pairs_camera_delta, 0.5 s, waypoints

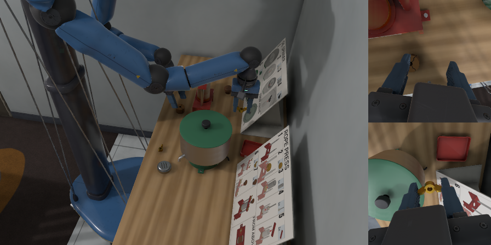R 217 -54 1225, 0 70 71, 99 10 -10, 39. L -24 -99 1480, 30 78 55, -50 61 -61, 64. Base. Camera 1083, 0 -70 -71

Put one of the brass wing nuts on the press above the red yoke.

R: position x=+2 y=+0 z=+1 rotation rx=-0.1 ry=+0.1 rz=-0.1 grip=-38 | L: position x=+2 y=+0 z=+1 rotation rx=-0.1 ry=+0.0 rz=+0.1 | base forward=-45 left=+78 turn_left=-5.3
